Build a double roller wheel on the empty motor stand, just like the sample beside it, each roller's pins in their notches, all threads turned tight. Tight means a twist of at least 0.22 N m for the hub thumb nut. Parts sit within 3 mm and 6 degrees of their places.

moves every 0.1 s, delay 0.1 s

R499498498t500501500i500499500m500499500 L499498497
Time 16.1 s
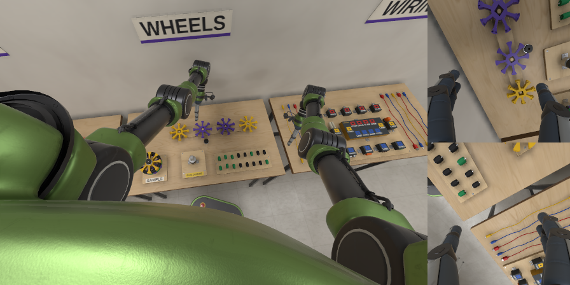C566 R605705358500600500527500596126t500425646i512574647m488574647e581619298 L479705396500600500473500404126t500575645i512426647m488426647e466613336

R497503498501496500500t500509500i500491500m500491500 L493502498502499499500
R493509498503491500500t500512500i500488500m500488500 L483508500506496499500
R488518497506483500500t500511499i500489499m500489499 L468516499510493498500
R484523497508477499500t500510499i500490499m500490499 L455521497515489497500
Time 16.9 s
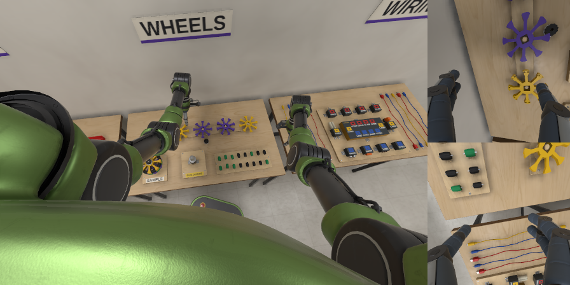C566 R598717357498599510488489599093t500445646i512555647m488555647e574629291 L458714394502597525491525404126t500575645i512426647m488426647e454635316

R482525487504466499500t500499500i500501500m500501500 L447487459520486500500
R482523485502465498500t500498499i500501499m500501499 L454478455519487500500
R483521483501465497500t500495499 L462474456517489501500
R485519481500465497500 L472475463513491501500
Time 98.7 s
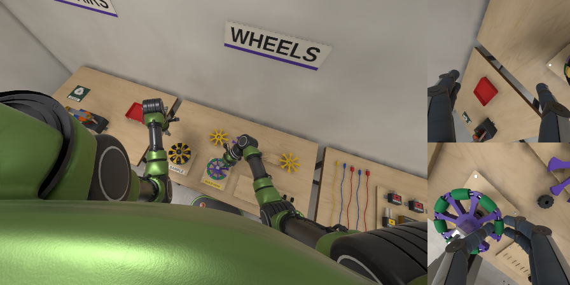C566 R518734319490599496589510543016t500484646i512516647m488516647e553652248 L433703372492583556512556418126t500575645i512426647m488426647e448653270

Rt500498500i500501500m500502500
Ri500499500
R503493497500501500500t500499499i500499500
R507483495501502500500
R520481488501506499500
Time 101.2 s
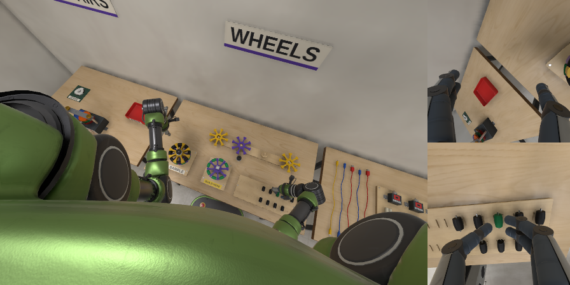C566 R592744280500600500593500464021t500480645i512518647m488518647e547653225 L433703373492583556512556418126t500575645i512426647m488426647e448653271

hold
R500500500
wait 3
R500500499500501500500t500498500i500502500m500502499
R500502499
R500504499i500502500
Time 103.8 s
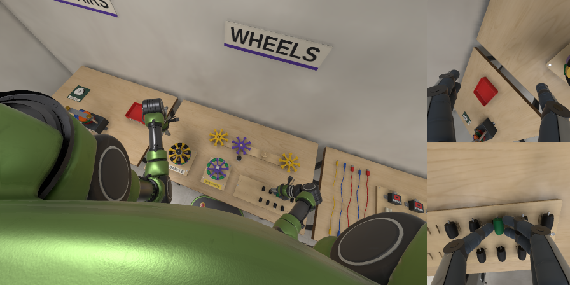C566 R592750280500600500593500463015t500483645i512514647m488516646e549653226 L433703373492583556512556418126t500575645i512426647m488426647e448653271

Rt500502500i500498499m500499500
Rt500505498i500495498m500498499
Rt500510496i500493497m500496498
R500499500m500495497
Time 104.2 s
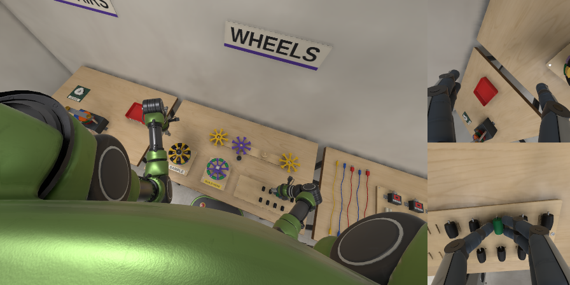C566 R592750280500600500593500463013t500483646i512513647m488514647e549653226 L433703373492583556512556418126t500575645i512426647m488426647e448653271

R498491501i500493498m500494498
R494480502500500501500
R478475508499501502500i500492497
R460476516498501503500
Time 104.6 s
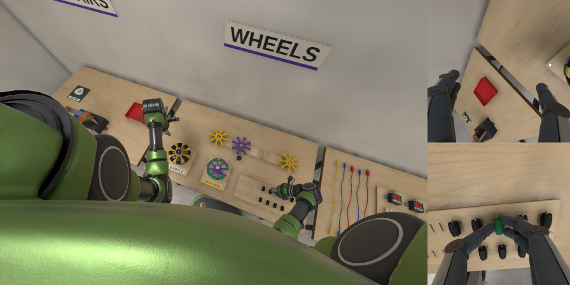C566 R591747280500600500593500463012t500485645i512513647m488514646e547653225 L433703373492583556512556418126t500575645i512426647m488426647e448653271

R443480522497500504500
R437482525496500505500
R434483525496500505500
R434484526496501505500
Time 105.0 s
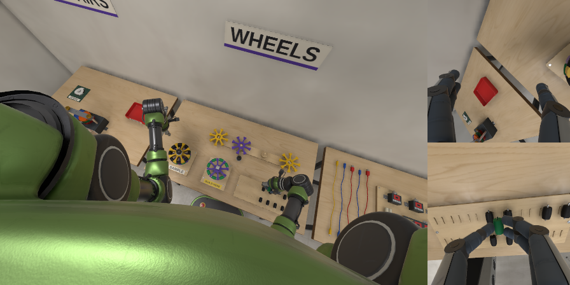C566 R574740287496600496593502462012t500485645i512513647m488514646e546652218 L433703373492583556512556418126t500575645i512426647m488426647e448653271

R433484526497501505500
R433484526497501506500
R433483526497500506500
R433483526497500506500
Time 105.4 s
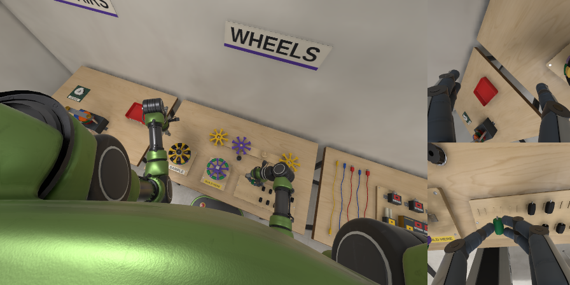C566 R551734297491599491592504462012t500485645i512513647m488514646e551652216 L433703373492583556512556418126t500575645i512426647m488426647e448653271

R434483526497500506500
R436485525497501506500
R448493520497501505500
R464504514
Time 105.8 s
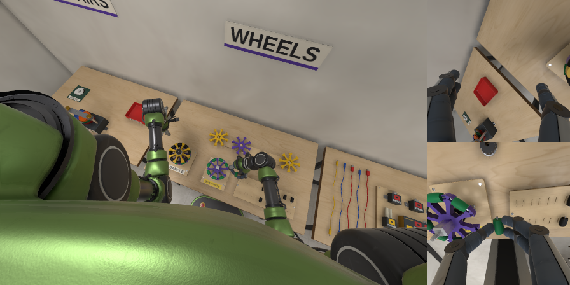C566 R528729305485598486592508461012t500485645i512513647m488514646e556653223 L433703373492583556512556418126t500575645i512426647m488426647e448653271

R481509507499500502500
hold
hold
hold
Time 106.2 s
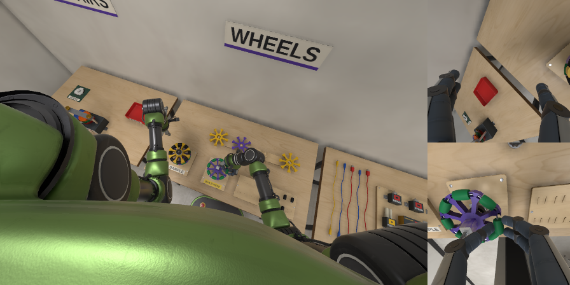C566 R518730309483597484591510461012t500485645i512513647m488514646e556653229 L433703372492583555512556418126t500575645i512426647m488426647e448653270

hold
hold
R500500499500501501500
R500500498501503501500
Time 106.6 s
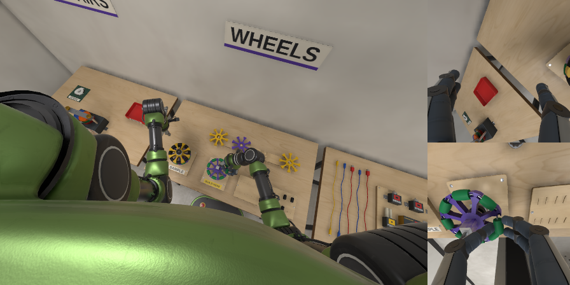C566 R518730309483597484591510461012t500485645i512513647m488514646e556653229 L433703373492583556512556418126t500575645i512426647m488426647e448653271

R501501497501504500500
R501501497
R500502498
R500503499t500507498m500493497
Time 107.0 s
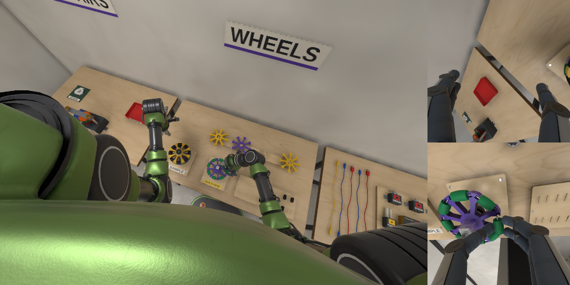C566 R518731309482597486590511458012t500485645i512513647m488514646e556653227 L433703373492583556512556418126t500575645i512426647m488426647e448653271

R500504500
R501503501
R501503501501500500500
R500503500504500498500
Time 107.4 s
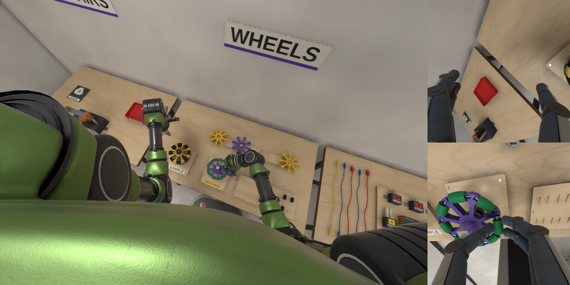C566 R518732309482597486590511458012t500484645i512513646m488513646e556653228 L433703373492583555512556418126t500575645i512426647m488426647e448653271

R499503498508500497500
R499503496511500495500
R499503495511500495500
R499503496511500495500
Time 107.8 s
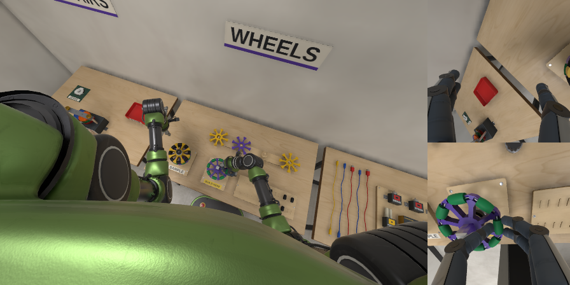C566 R518733309486599495590511459012t500484645i512513646m488513646e557653224 L433703373492583556512556418126t500575645i512426647m488426647e448653271

R499503497509500496500
R500502498
hold
R500500499501500500500
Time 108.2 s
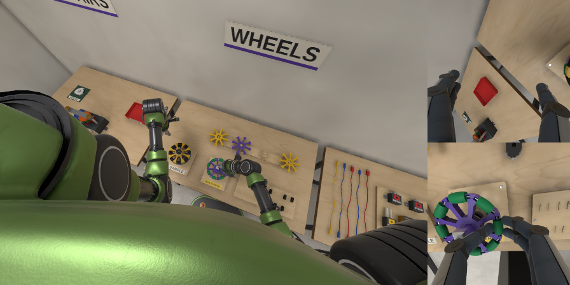C566 R518734309490599504591511460012t500484645i512512646m488513646e558652220 L433703373492583556512556418126t500575645i512426647m488426647e448653271

hold
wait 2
Rt500506498i500496499m500497499
Rt500501500i500499500m500499500
Rt500499500i500501500m500501500
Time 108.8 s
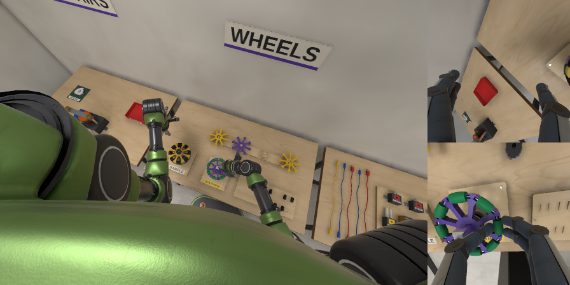C566 R518734308490599505591511460012t500484645i512513647m488513646e559652219 L433703373492583556512556418126t500575645i512426647m488426647e448653271

Rt500497500i500502500m500502500
Ri500502500m500503500
Rm500502500
Ri500503500
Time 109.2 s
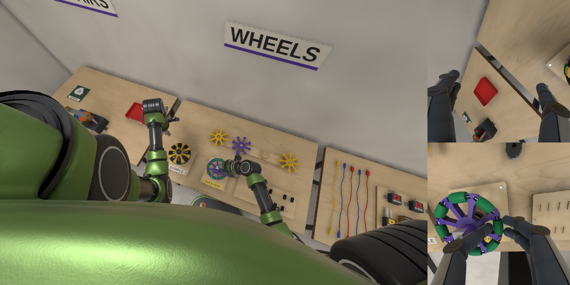C566 R518734308490599505591511460017t500482645i512515647m488516646e559652219 L433703373492583556512556418126t500575645i512426647m488426647e448653271

Rm500501500
R501496500
R502486502m500501500
R503479503i500501500
R502482503
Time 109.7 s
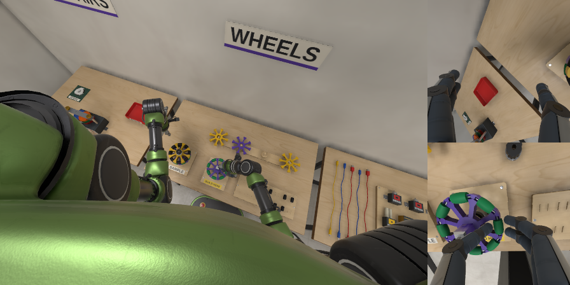C566 R518733309490599505591511460019t500481645i512517647m488517646e559652219 L433703373492583556512556418126t500575645i512426647m488426647e448653271

hold
hold
hold
R504497509500501499500t500498500i500502499m500502500
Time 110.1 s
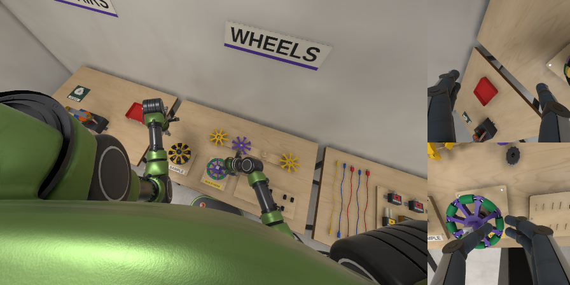C566 R519729310490599505591511460020t500481645i512518647m488518646e559652219 L433703373492583556512556418126t500575645i512426647m488426647e448653271

R509495519499501499500t500490500i500510499m500510500
R512493527499501498500t500482500i500518500m500518500
R513493529499501498500t500476500i500524500m500525500
R513493530499501498500t500474500i500527500m500527500
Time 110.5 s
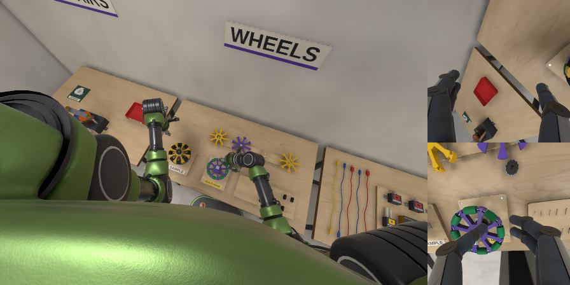C566 R522727317492600504591509459045t500468646i512530647m488530647e557653223 L433703373492583556512556418126t500575645i512426647m488426647e448653271

R513494530499501498500t500481500m500520500
R513495530499501498500
R514495531
R514495531500501498500
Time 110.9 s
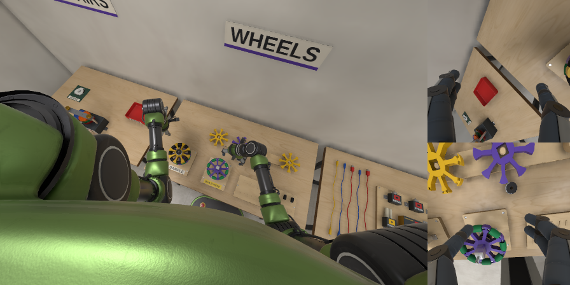C566 R526725327494600502590507457089t500446646i512552646m488553647e555653233 L433703373492583555512556418126t500575645i512426647m488426647e448653271

R514494531500501498500
R513495531499501498500
R513495531499501498500
R513495530499501498500
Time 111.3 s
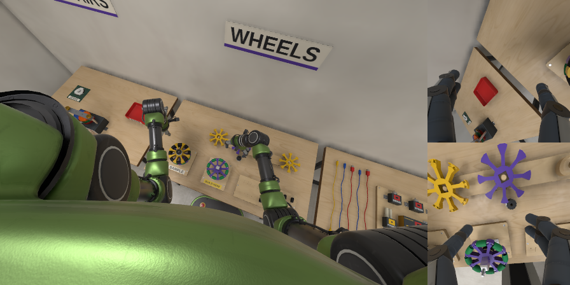C566 R531724339496600502590504456091t500446646i512553646m488553647e555652244 L433703372492583556512556418126t500575645i512426647m488426647e448653270

R513495529500501498500
R513494528500501498500
R513495527499501498500
R510496522
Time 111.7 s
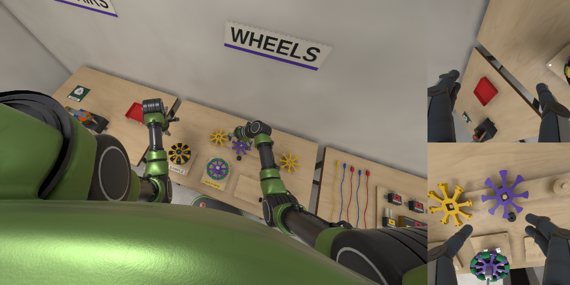C566 R536722349498600501589502455091t500446646i512553646m488553647e555650254 L433703372492583555512556418126t500575645i512426647m488426647e448653270

R507499516
R506500512500501499500
R505500510
hold
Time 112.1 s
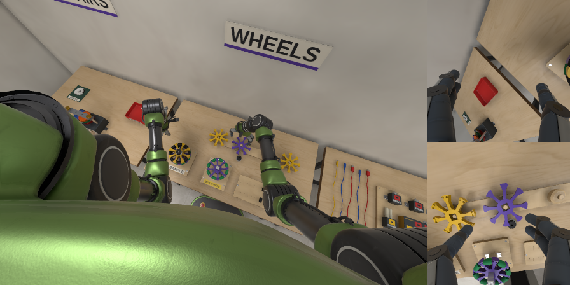C566 R538722355500600500589500454091t500446646i512553646m488553647e555648262 L433703372492583555512556418126t500575645i512426647m488426647e448653270

R502499503
hold
hold
hold
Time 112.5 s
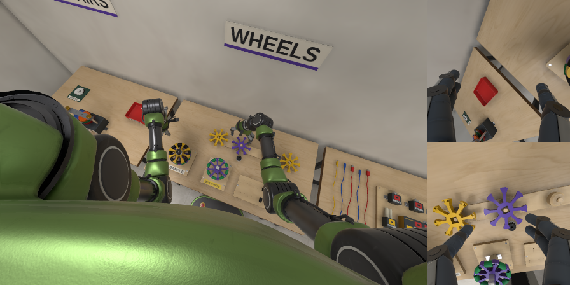C566 R539722357500600500589500454091t500446646i512553646m488553647e555647264 L433703372492583555512556418126t500575645i512426647m488426647e448653270

R500500498
R500504498e500505501 L500504499e500505501
R500512498e500513501 L500512499e500513501
R500522499e500520502 L500522499e500521501
R500529499e500524503 L501528499e500525501
R500531500e500525503 L501530499e500526501
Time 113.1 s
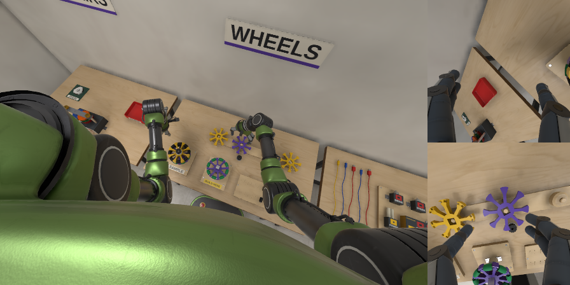C566 R539722357500600500589500454091t500446646i512553646m488553647e555647264 L433704372492583556512556418126t500575645i512426647m488426647e448653270

R500528499e500525502 L501528499e500526501
R500525499e500525501 L500525498e500525501
R501519499e500525500 L500519498e500525501
R501511499e500519500 L500511498e500519501
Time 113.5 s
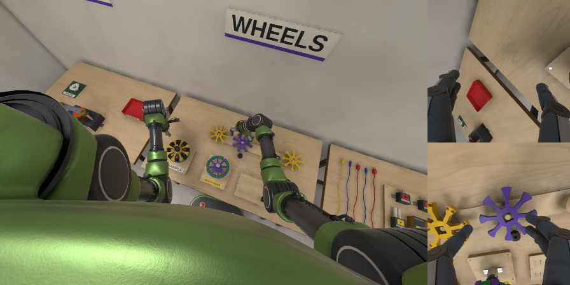C566 R539724357500600500589500454091t500446646i512553646m488553647e555647264 L433705372492583555512556418126t500575645i512426647m488426647e448653270

hold
R500500499
hold
hold
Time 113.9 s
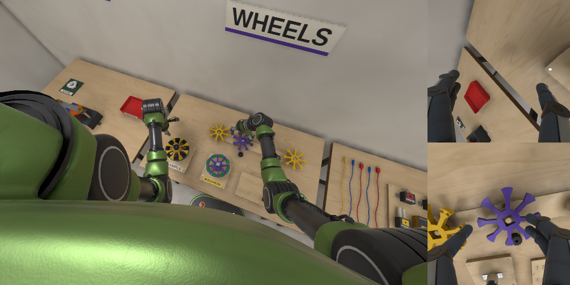C566 R539722357500600500589500454091t500446646i512553646m488553647e555647264 L433703372492583555512556418126t500575645i512426647m488426647e448653270

hold
R500506499
R500512499501499500500
R500516499
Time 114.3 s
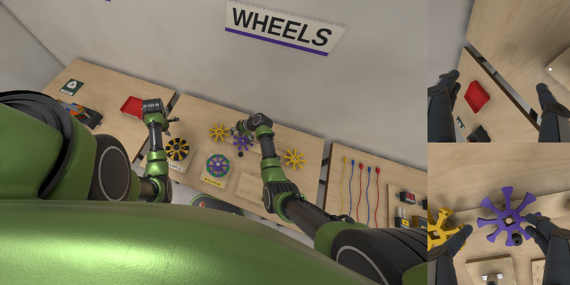C566 R539723357500600500589500454091t500446646i512553646m488553647e555647264 L433703372492583556512556418126t500575645i512426647m488426647e448653270

R501515499
R501510499500500500500
hold
hold
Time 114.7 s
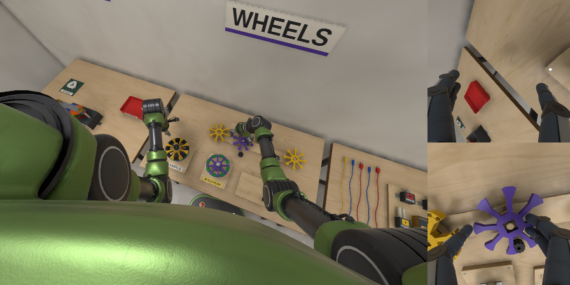C566 R539728357500600500589500455091t500446646i512553646m488553647e555647266 L433703372492583556512556418126t500575645i512426647m488426647e448653270

hold
Rt500503500i500495500m500496500
Rt500504500i500494500m500495500
Rt500504500m500495500
Rt500499500i500494500m500495500
Ri500494500m500495500
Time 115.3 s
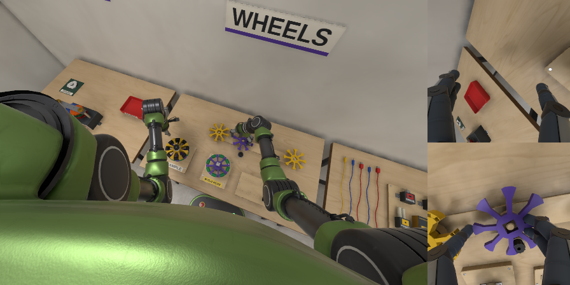C566 R539728357500600500589500455084t500448646i512549646m488550647e555647266 L433703372492583556512556418126t500575645i512426647m488426647e448653270

Ri500499500m500495500
Ri500501500m500495500
Rm500495500
Rt500503500i500496500m500498500
Rt500509500i500492500m500494500
Rt500515500i500488500m500490500
Rm500489500
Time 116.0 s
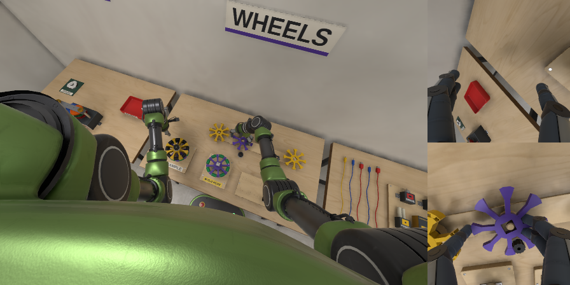C566 R539728357500600500589500455081t500447645i512545646m488545647e555647266 L433703372492583556512556418126t500575645i512426647m488426647e448653270

R500498499t500515500i500488499m500488499
R499488498m500488499
R496477495500501500500
R486467484500503500500
R475464472500506500500
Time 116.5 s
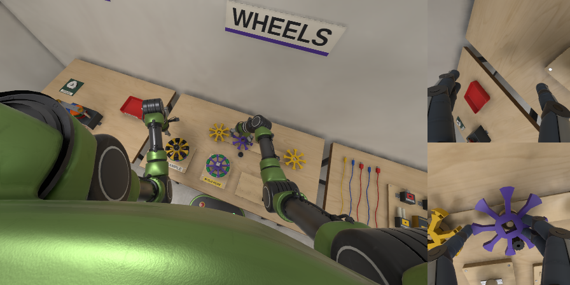C566 R538725356500600500589500454080t500448645i512545646m488545647e555647264 L433703372492583555512556418126t500575645i512426647m488426647e448653270

R465465460500508500500 L500499499
R460467455500509500500
R458469453500510500500
R457471453500510500500
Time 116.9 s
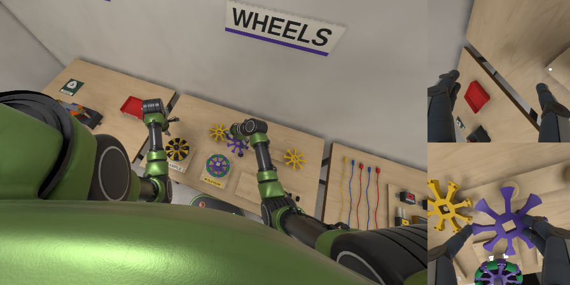C566 R528713345500600500585500447080t500448645i512545646m488545647e553651250 L433703372492583556512556418126t500575645i512426647m488426647e448653270

R457473453500510501500
R457477452500510501500
R458487453500510501500
R461499456499509501500
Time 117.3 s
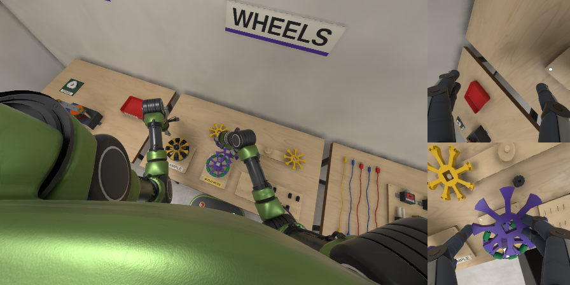C566 R513703329500600501578500437080t500448645i512545646m488545647e554653236 L433703373492583556512556418126t500575645i512426647m488426647e448653271

R472512469499506501500
R485519483
R495517493500501500500
hold
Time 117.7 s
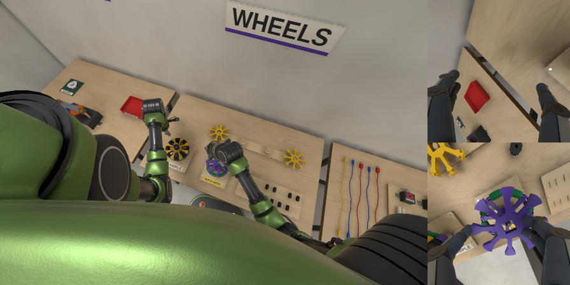C566 R502705317500600500572500431080t500448645i512545646m488545647e557653230 L433703373492583556512556418126t500575645i512426647m488426647e448653271

hold
hold
hold
hold
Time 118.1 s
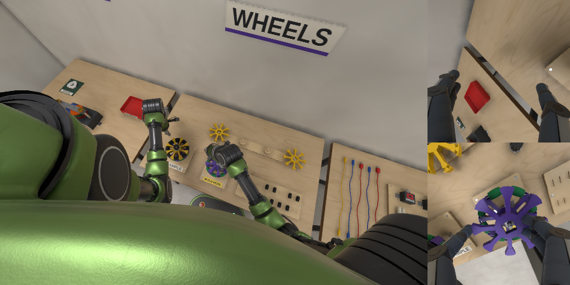C566 R501708317500600500572500431080t500448645i512545646m488545647e557653229 L433703373492583556512556418126t500575645i512426647m488426647e448653271

hold
R502500499500501500500
R503501499500502500500
R502503499
R501505499
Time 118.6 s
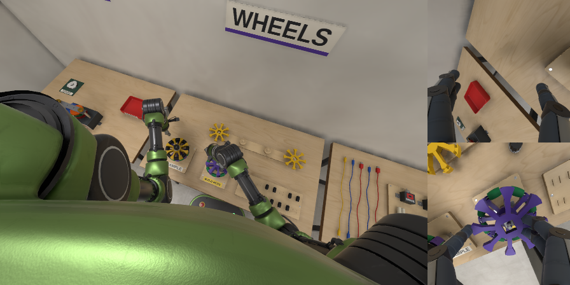C566 R502708317500600500571500430080t500448645i512545646m488545647e557653229 L433703373492583555512556418126t500575645i512426647m488426647e448653271

R500506499
R500507499
R501507499
R501507499
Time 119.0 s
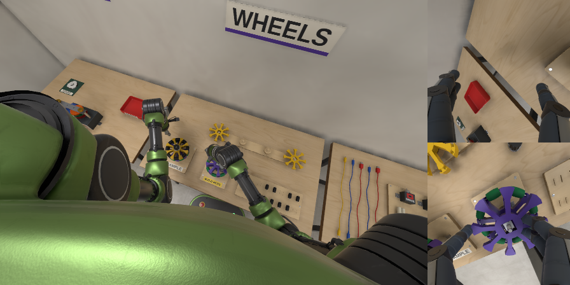C566 R502710317500600500571500429080t500448645i512545646m488545647e557653229 L433703373492583556512556418126t500575645i512426647m488426647e448653271

R501506499
R500506499
R500506499
R500506499
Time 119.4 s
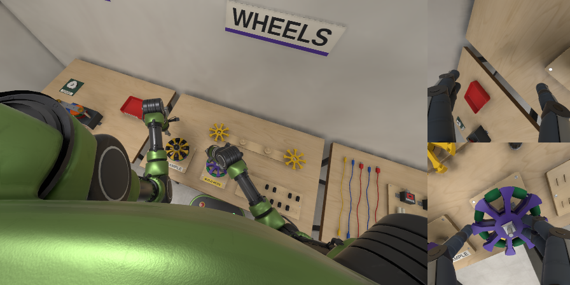C566 R502713317500600500571500429080t500448645i512545646m488545647e557653229 L433703373492583556512556418126t500575645i512426647m488426647e448653271

R500505499500499500500
R500503499500498500500
R500501498500497500500
R500500498500497500500
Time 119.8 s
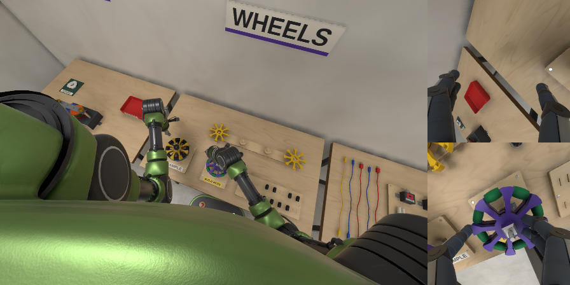C566 R502715317500600500572500430080t500448645i512545646m488545647e557653229 L433703373492583556512556418126t500575645i512426647m488426647e448653271

R500500498500497500500
R500500499500497500500
hold
R500500499
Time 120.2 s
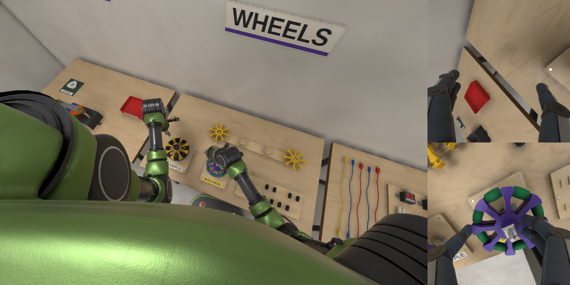C566 R502715316500600500574500433080t500448645i512545646m488545647e557653229 L433703373492583556512556418126t500575645i512426647m488426647e448653271

R500501499
R500502499500501500500
R501502499500503500500
R501501500500505500500
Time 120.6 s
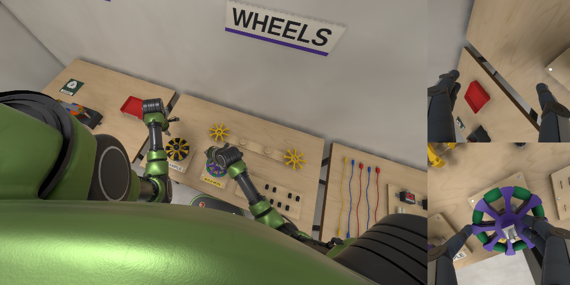C566 R502715316500600500574500433080t500448645i512545646m488545647e557653230 L433703373492583556512556418126t500575645i512426647m488426647e448653271

R501500500500505500500
hold
R500499499
hold
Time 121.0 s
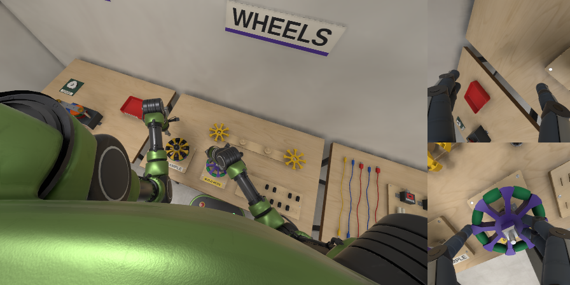C566 R502716317500600500571500429080t500448645i512545646m488545647e557653230 L433703373492583556512556418126t500575645i512426647m488426647e448653271

hold
Rt500509501i500493500m500493500
R500498499t500502500i500499500m500499500
Rt500499500i500501500m500501500
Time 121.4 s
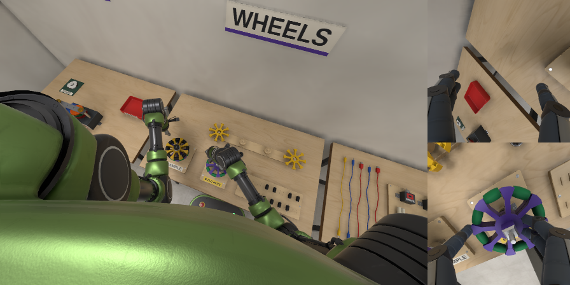C566 R502716317500600500571500429080t500447645i512545646m488545647e557653230 L433703373492583556512556418126t500575645i512426647m488426647e448653271

R500498499t500498500i500502500m500502500
R500497499t500496500i500503500m500503500
R500496499t500494500i500509500m500509500
R500495499i500512500m500512500
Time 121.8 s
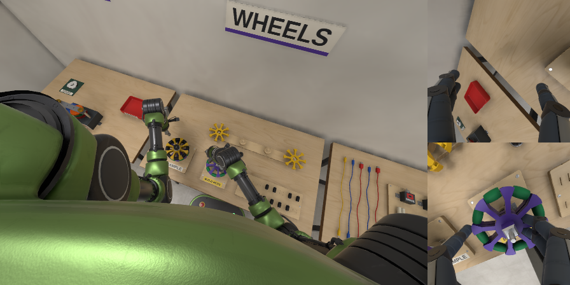C566 R502715317500600500571500429085t500445645i512547646m488547647e557653230 L433703373492583556512556418126t500575645i512426647m488426647e448653271

R500495499t500499500i500512500m500509500
R501496499i500508499m500503499
Rt500502500i500503499
Ri500498500m500499500
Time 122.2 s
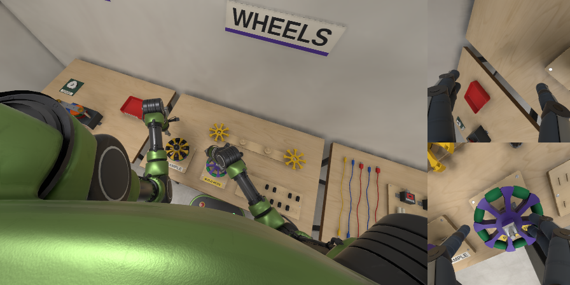C566 R502714317500600500571500429100t500441645i512560647m488557647e557653230 L433703373492583556512556418126t500575645i512426647m488426647e448653271

Ri500496500
hold
R500498499t500503500i500495500m500497500
R500489501t500505501i500497501
R500479506500499500500t500502500
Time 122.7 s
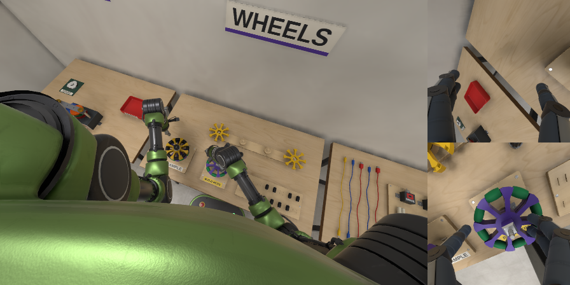C566 R502713317500600500571499429095t500444645i512555646m488555647e557653229 L433703373492583555512556418126t500575645i512426647m488426647e448653271

R500471520501496500500i500499500
R501470536500492500500
R501480551500488500500
R501494560500487500500
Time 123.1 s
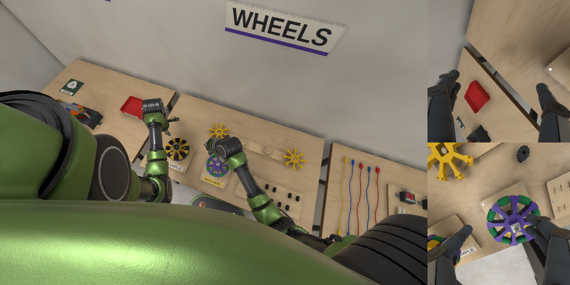C566 R502704325500600500575500434092t500445645i512554647m488554646e554653235 L433703373492583556512556418126t500575645i512426647m488426647e448653271

R501508562500486500500
R501516562500487500500
R502521560501487501500
R502524559501487501500
